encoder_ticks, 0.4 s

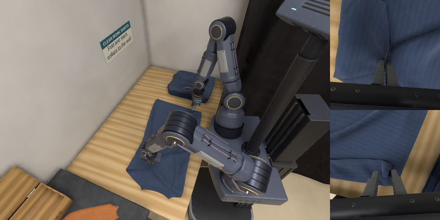R joints 7 17 -36 143 -16 3 -31, 248 -347 104, 14 -3 -99, 8 -100 4, 26. L joints -23 59 -12 97 -6 22 -77, 488 36 44, 10 -15 -98, -99 12 -11, 3. Torso joints 580. Base. Camera 328 483 980, 9 -67 -74, -100 -9 -5
2132,2236,1633,3677,1865,2079,1691,26,1788,2723,1910,3152,1985,2300,1176,3,580,0,0,2048

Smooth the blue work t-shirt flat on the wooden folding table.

2210,2242,1660,3668,1861,2068,1675,26,1787,2741,1906,3151,1983,2281,1181,0,580,0,0,2048
